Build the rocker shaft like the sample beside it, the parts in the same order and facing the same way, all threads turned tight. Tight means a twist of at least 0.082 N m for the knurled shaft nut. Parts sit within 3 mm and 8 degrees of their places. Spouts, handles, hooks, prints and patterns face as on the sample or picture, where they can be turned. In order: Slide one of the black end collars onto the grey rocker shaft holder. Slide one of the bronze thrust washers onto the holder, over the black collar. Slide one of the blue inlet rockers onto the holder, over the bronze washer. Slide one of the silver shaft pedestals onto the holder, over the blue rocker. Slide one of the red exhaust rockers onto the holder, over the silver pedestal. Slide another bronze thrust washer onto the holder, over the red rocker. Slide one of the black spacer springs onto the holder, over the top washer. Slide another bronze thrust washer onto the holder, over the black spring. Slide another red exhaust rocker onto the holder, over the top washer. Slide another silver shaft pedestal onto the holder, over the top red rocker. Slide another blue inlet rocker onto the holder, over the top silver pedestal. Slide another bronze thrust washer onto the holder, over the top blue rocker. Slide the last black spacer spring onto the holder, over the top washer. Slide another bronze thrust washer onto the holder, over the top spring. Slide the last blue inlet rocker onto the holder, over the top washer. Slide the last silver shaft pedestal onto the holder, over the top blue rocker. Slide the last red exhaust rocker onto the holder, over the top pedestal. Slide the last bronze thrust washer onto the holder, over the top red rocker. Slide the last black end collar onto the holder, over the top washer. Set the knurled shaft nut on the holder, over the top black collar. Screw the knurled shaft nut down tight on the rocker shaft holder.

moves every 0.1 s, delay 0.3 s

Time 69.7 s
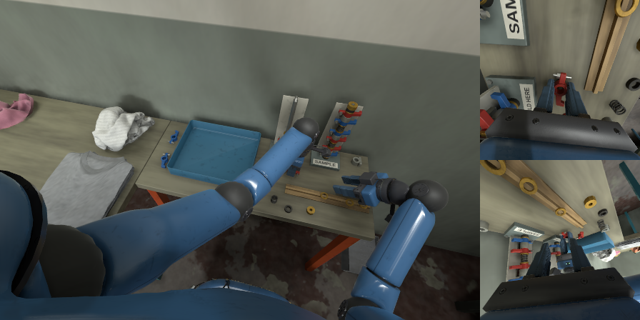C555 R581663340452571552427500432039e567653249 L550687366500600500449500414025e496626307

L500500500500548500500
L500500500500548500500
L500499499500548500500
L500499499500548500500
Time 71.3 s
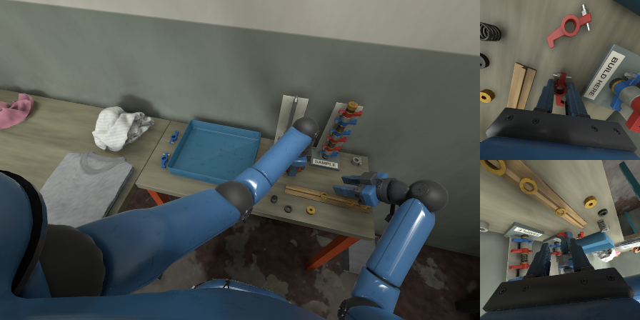C555 R581663340452571552427500432039e567653249 L550688366500600500511500599025e496626307

hold
hold
hold
L499498500
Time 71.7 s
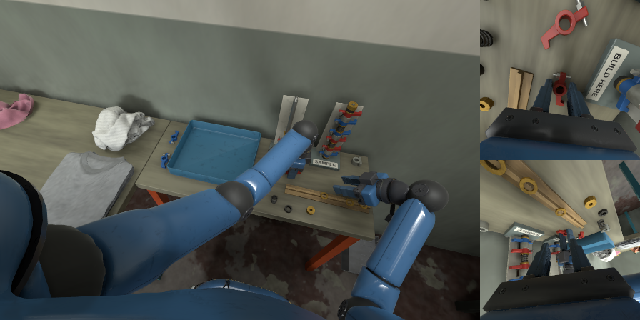C555 R581663340452571552427500432039e567653249 L550689367500600500513500599039e496626308

L500491500
L500483500500499500500
L500479499500496498500
L500481499499491495540
L500488499500483491540
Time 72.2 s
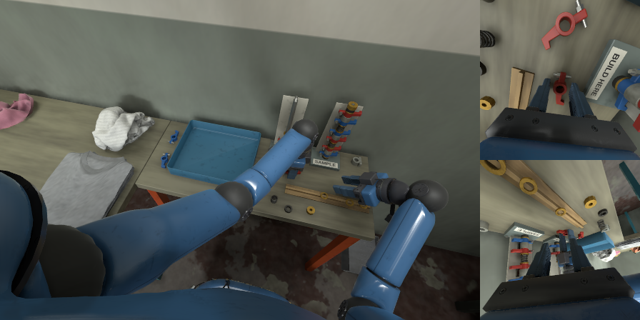C555 R581663339452571552427500432039e567653249 L550686367500600500513500599039e496626307

L500494499501476487540
L499497499502472485539
L500497498504471485500
L501497498506471485500
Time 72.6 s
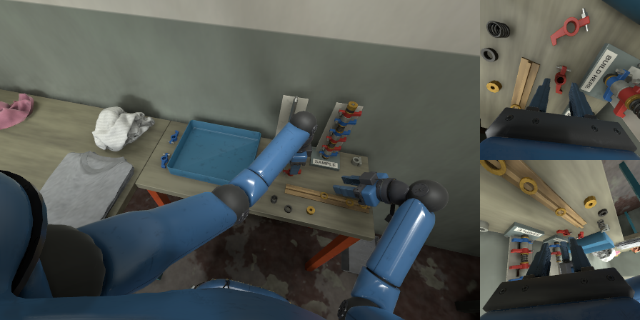C555 R581663340452571552427500432039e567653249 L550680366510599501493499600050e490632304

L500497498507471485500
L500498498509470486500
L500498498511470488500
L500497499512470489500
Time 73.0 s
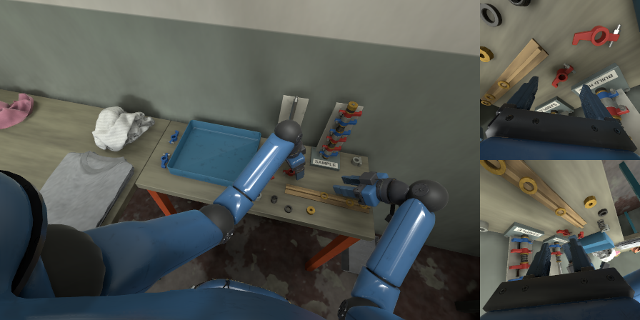C555 R581663340452571552427500432039e567653249 L550678365531593521445500584082e481642294

L501497499513471491500
L501497499513473493500
L500498499511477494500
L500499499508484496500
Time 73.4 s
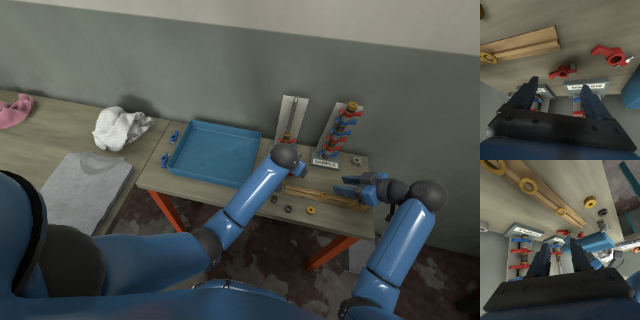C555 R581663340452571552427500432039e567653249 L550677365531582548416500555082e476649282

L500499499505490498500
hold
L500500500501498500500
hold
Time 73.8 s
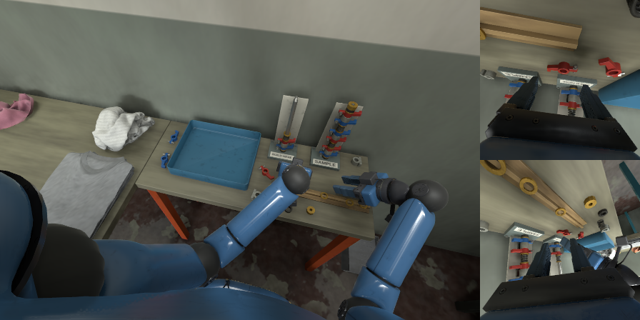C555 R581663340452571552427500432039e567653249 L550677364518571568403500526082e477649277

hold
hold
R505502505500503500500 L500505503
R511504512500508500500 L501512507500499500500
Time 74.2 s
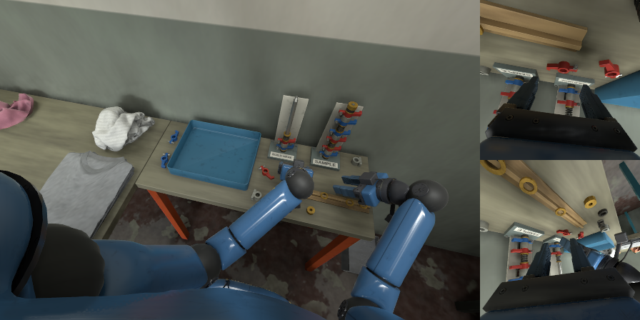C555 R581663340452571552427500432039e567653249 L550677364517571569403500524082e477649277

R521508523499516500500 L502518508
R530511532500523500508 L502520507500499500500
R535513537500527500500 L501518504
R537514539500529500500 L500513501
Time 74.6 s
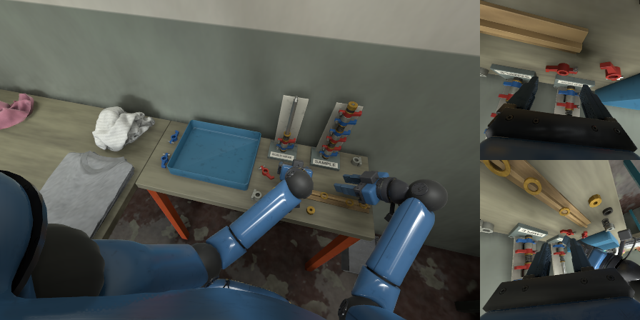C555 R584665344457571556421500439039e568653250 L551680367517571569403500523082e478649279

R538514540500529499500 L499507500
R538513540500529499500 L499503500500500500480
R533512536501526499500
R528510530501522499500
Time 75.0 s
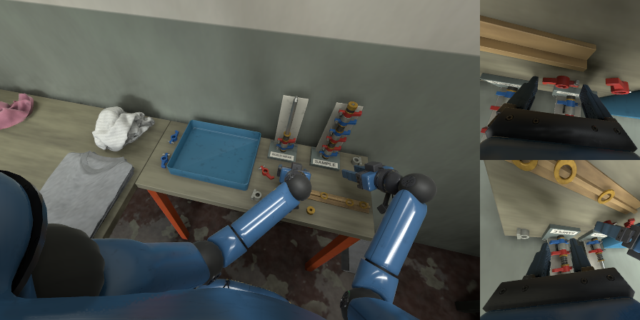C555 R600671360482571568403499476047e570651256 L551687368516571569403500523082e478649279

R520506520500516500500
R511503512500510500500
R505501506
L500499499500500500492
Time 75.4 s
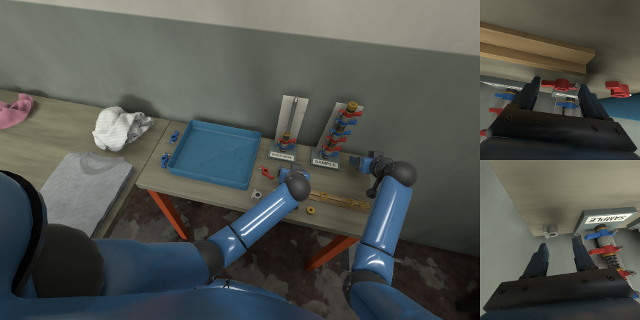C555 R614676375508571570401500512047e572648264 L551688368516571569403500522067e478649279

hold
L500498500
L500492500
L500483500
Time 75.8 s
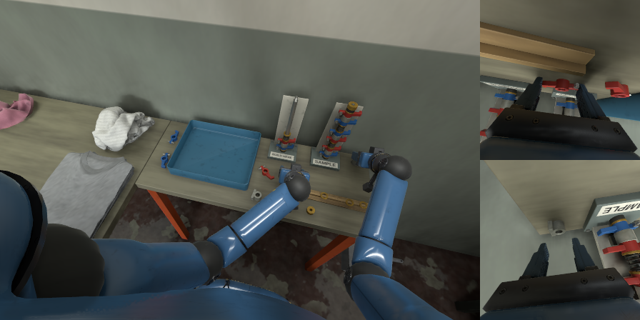C555 R616677377512571570402500517047e573647266 L551688368516571569403500522067e478649279

L500469501
L500455502
L500447504500501500500
R500500499500501500500 L500444506
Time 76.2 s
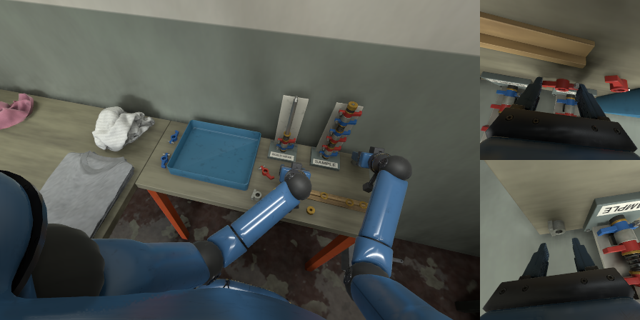C555 R616677377512571570402500517047e573647266 L551683368516571569403500523067e478648279

L500443507500501500500
R500499500 L500442507500502500500
L499442507
L500443507500501500500
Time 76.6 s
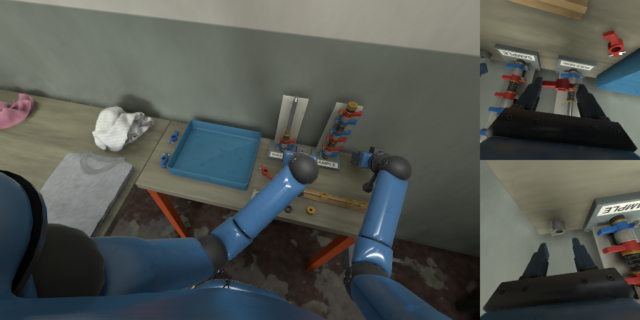C555 R616677377513571569402500518047e573647266 L551656370517571569403500524067e483645284

L500443508500502500500
L499445510
L496453519500501500500
L494462529500502500500
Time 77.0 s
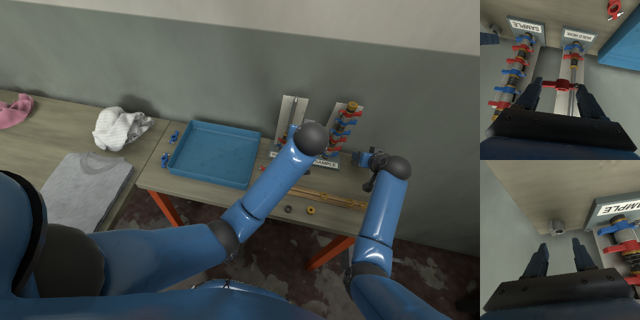C555 R616677377513571569402500518047e573647266 L551633373519571568404500527067e492638293

L491476535
L490489536501501500500
L493497527
L496499516
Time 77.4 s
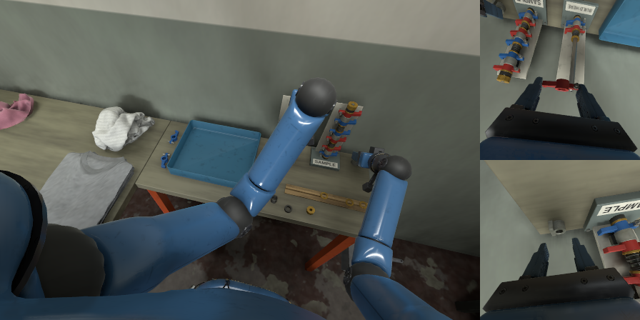C555 R616677377513571569402500518047e572647266 L549614383521571567404500529067e496628305

L498499507
hold
hold
hold
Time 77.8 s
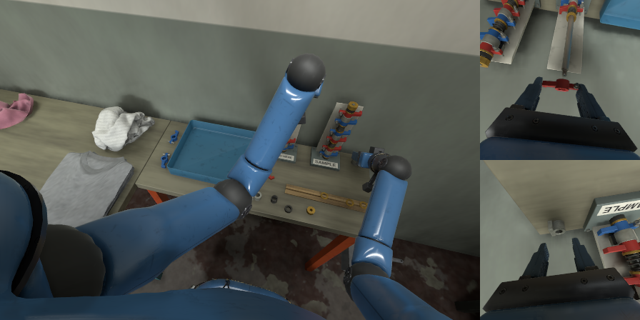C555 R616677377513571569402500518047e573647266 L546613394521571568405500530067e495625309

R501506504 L500506500
R501512507 L500512500
R501518508 L500515500
R501521507 L500517499
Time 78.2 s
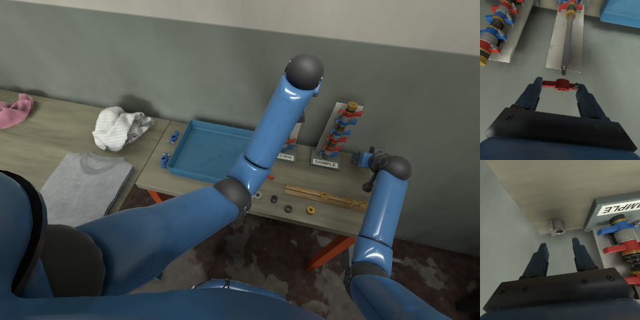C555 R616679378513571569402500518047e573647266 L546615394521571568404500530067e495626309

R501518504 L500519499
R500512501 L500523499
R500506500 L500533500
R500503500500500500481 L500544500
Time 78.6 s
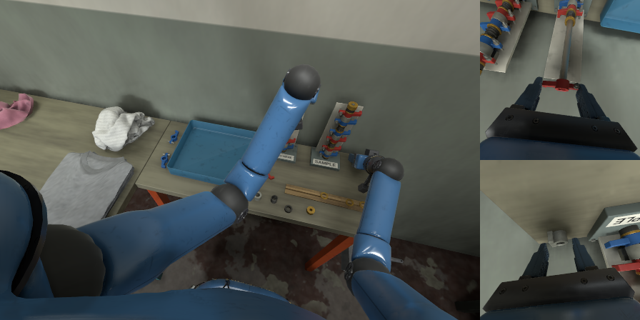C555 R617687381513571569402500518047e573646268 L546623394521571568404500530067e493629306

L500549500
L500548500
L500544500
L499538500
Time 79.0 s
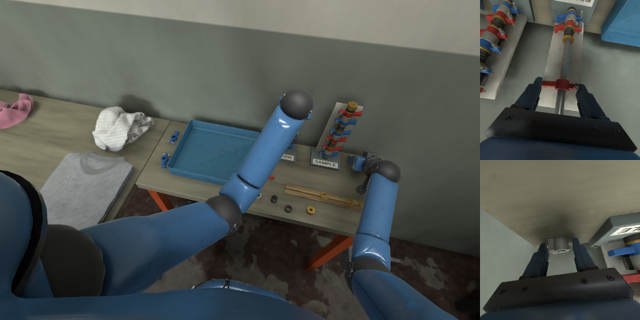C555 R617688381513571569402500518047e574646268 L546643394521571568404500530067e488636301

L499527500
L500516500500500500514
L500507500
R499500500500500500494
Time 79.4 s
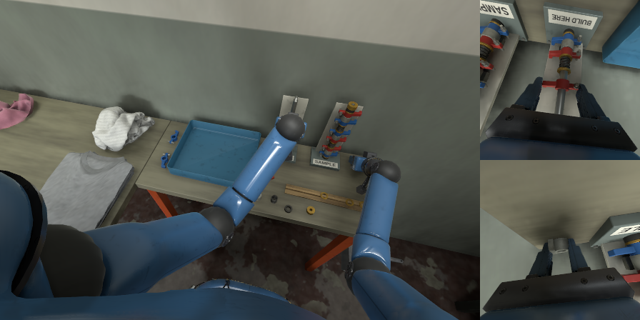C555 R617688381513571569402500518033e574646268 L546657394521570568404500530067e484640297

hold
hold
hold
R500499499
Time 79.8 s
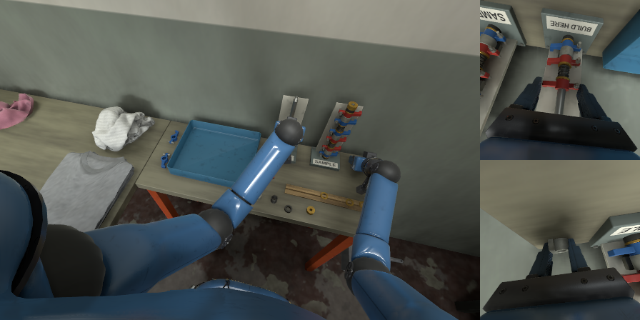C555 R617688381513571570402500518033e574646268 L546659394521570568404500530081e484640296

R500494497
R500489492500499500500
R499492476500496500500
R499497461500494500500
R499499457500494500500
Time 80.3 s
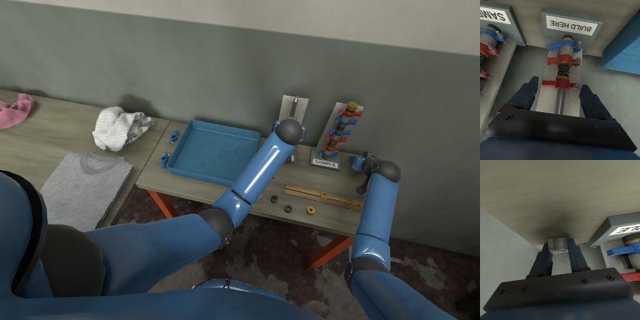C555 R617686380513571569402500518033e573647267 L546659394521571568404500530081e484640296

R499500461500494500500 L500499498
R499505475 L497498492
R499510491500499500514 L494498485
R500507498 L488497477
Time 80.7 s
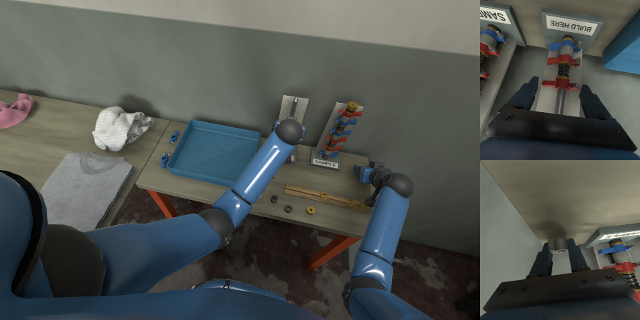C555 R616685364507571570400500510033e569652254 L546659394521570568404500530081e484640296

L480497473500501500460
L467501480500502500460
L454505491500502500460
L446509498499502500460
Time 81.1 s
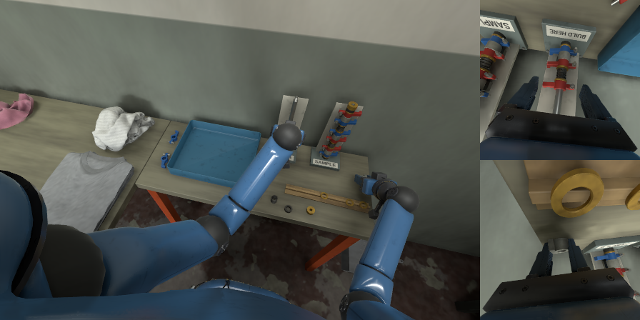C556 R616688359505571570400500508037e568652251 L542657386521570568405500530081e478645289

L443510500499502500467
L441510499500503501500
R500499500 L442509499500503501500
R500492500 L442509499500502500500
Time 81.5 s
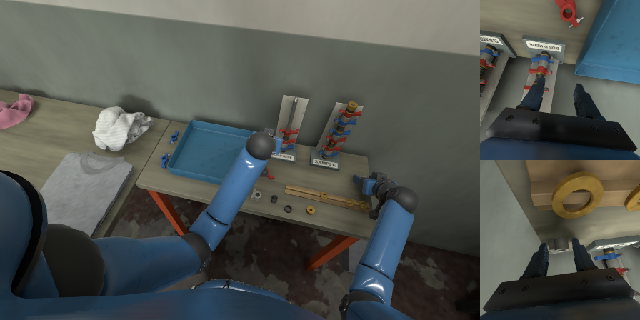C555 R616688359505571570400500508047e568652251 L518661382524571566406501534041e465651281

R500484500 L442509499500502500500
R500480500500504500500 L442509499500503500500
R500480500500509500503 L442510499
R499487499500517500500 L441510499500502500500
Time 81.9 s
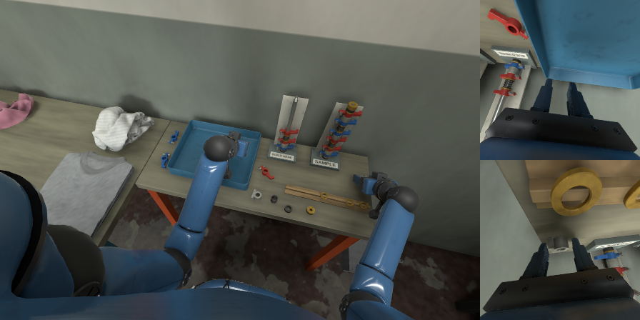C555 R616684359505571570400500508047e569652252 L492665382527571565407500538031e455654273

R498495499500525500500 L441510499500503501500
R498498499500530500500 L442509499500502501500
R498498499500532500500 L442509499500502500500
R499498499500533500500 L442510499500503500500
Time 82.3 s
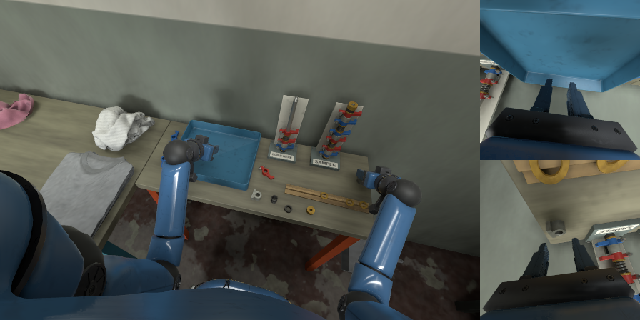C555 R616679359523571567406500533049e565653251 L465669381530571564409500542031e450655269

R499498499500534499500 L443509499
R499498499500534499500 L449508499500502501500
R499498498500533500500 L457507500500502501500
R499498498500533500500 L469505500
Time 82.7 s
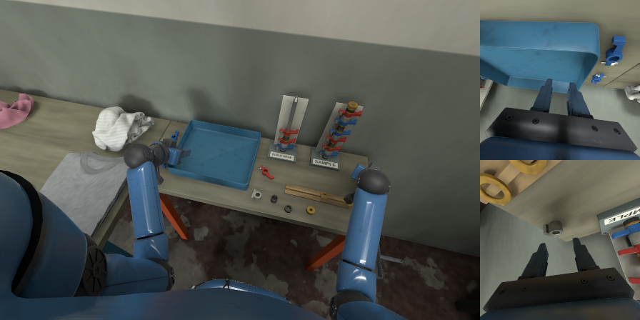C555 R615678358553571547433500574050e562652255 L439673381532571563411501545031e446654271

R499499498500532500500 L482503499500500500500
R499498499500529500500 L492501500
R499498499500525500500
R499499499500518500500
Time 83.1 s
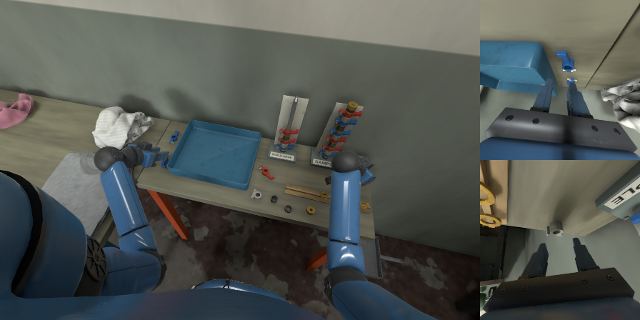C555 R614677358568571520472500596050e562647270 L426676381534571562412500547031e442653275

R499499499500511501500
hold
R500500500500501500500
hold
